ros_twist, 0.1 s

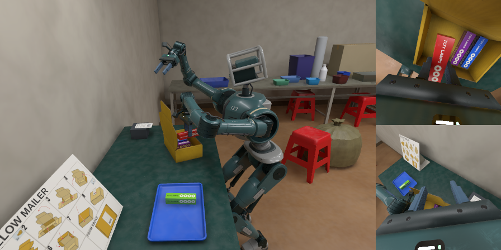R 479 -171 463, 66 49 -57, 60 -80 1, 58. L 369 0 135, 0 0 -100, 25 -97 0, 32. Base. Camera 611 1110 672, -20 -90 -39, -97 23 -4

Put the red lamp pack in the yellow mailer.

right_twist: {linear: {x: 0.000, y: 0.000, z: 0.000}, angular: {x: 0.00, y: 0.00, z: 0.00}}
right_gripper: {position: 0.058}
left_twist: {linear: {x: 0.087, y: -0.085, z: -0.020}, angular: {x: -0.02, y: 0.00, z: -0.35}}
left_gripper: {position: 0.030}
cmd_vel: {linear: {x: 0.000, y: 0.000}, angular: {z: 0.00}}
